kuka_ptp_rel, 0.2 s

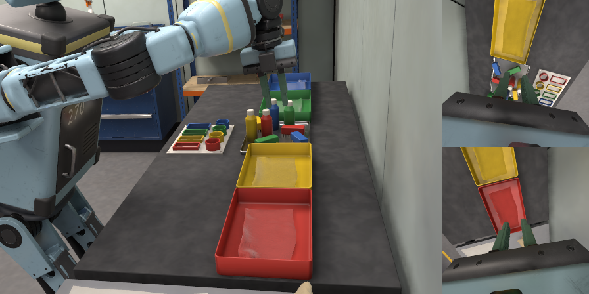R joints 118 17 -85 65 -90 98 -40, 604 -116 320, 13 -1 -99, 99 -4 13, 24. L joints 100 37 -56 93 79 -115 -43, 530 237 319, 12 0 -99, -99 4 -12, 24. Torso joints 474. Base. Camera 632 -1043 618, -16 91 -39, 99 13 -8

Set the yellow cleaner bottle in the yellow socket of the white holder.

L: PTP_REL {A1 0.58, A2 1.41, A3 -1.55, A4 0.57, A5 0.80, A6 1.02, A7 2.74}
L: GRIP(50.5)
